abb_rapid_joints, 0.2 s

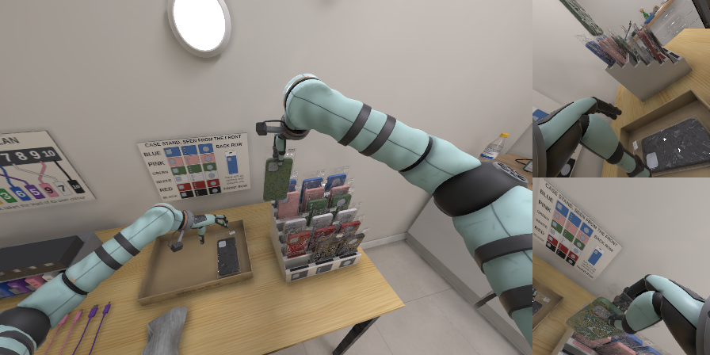R joints 94 32 -54 86 95 -105 93, 540 23 435, 2 9 -100, 98 20 4, 6, tips 12 26 105, 21 44 106, 5 46 105. L joints 24 52 -22 101 88 -60 -7, 497 241 146, 15 -14 -98, -67 72 -21, 81, tips 13 11 103, 18 -88 105, 4 -89 105. Torso joints 327. Base. Head 6 32. Camera 109 11 674, 82 9 -57, 11 -99 0
T_ROB_R: MoveAbsJ [94.5,32.4,-53.8,86.4,95.3,-105.1,93.2], vmax, fine, tool0;
T_ROB_R: g_MoveTo 6.2;
T_ROB_R: Set_thumb [11.8,26.0,104.8];
T_ROB_R: Set_index [20.8,43.8,105.7];
T_ROB_R: Set_middle [4.8,45.9,104.9];
T_ROB_L: MoveAbsJ [23.8,52.0,-22.1,100.8,88.4,-60.0,-6.7], vmax, fine, tool0;
T_ROB_L: g_MoveTo 80.6;
T_ROB_L: Set_thumb [13.2,10.8,103.1];
T_ROB_L: Set_index [18.0,-88.1,104.6];
T_ROB_L: Set_middle [3.8,-89.4,104.8];
Set_torso [326.5];
Set_base [0.0,0.0,0.0];
Set_head [6.1,31.9];

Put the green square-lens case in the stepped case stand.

T_ROB_R: MoveAbsJ [95.2,35.3,-53.6,90.1,94.8,-106.8,87.8], vmax, fine, tool0;
T_ROB_R: g_MoveTo 0.0;
T_ROB_R: Set_thumb [14.7,41.1,99.9];
T_ROB_R: Set_index [18.0,35.1,102.2];
T_ROB_R: Set_middle [4.8,41.0,103.0];
T_ROB_L: MoveAbsJ [27.2,49.6,-25.7,94.5,93.8,-63.4,-15.0], vmax, fine, tool0;
T_ROB_L: Set_thumb [13.2,11.0,103.5];
T_ROB_L: Set_index [18.0,-89.2,104.5];
Set_head [6.1,32.1];
